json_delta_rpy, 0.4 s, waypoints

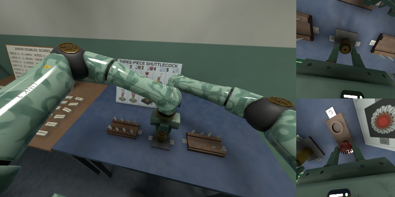R 560 -32 902, -1 1 -100, 98 -20 -1, 40. L 411 -2 932, 0 -1 -100, -1 -100 1, 38. Base. Camera 159 16 1353, 73 15 -66, 20 -98 0

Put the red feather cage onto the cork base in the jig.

{"right": {"position": {"x": 0.1, "y": 0.2, "z": 0.3}, "rotation": {"roll": -0.5, "pitch": -0.2, "yaw": 0.0}, "grip": 0.28}, "left": {"position": {"x": 0.3, "y": 3.0, "z": 6.8}, "rotation": {"roll": 0.0, "pitch": 0.0, "yaw": -1.2}, "grip": 0.14}, "base": {"forward": -0.1, "left": 0.1, "turn_left": 0.0}}
